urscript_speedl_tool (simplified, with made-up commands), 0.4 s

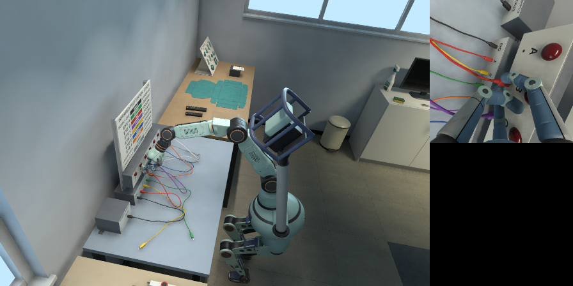R -264 1076 1098, -46 84 -29, -88 -38 29, 17, tips 0 27 104, 11 1 144, -11 1 143. Base. Camera 1236, 6 61 79, 100 -10 0

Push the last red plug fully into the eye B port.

speedl(in_tool([0.001, 0.000, 0.000, 0.00, -0.01, -0.01]), a=5)
rq_move(213)
set_thumb([0.000, 0.000, 0.000])
set_index([0.045, 0.008, 0.008])
set_middle([-0.045, 0.006, 0.009])
set_base([0.000, 0.000, 0.000])
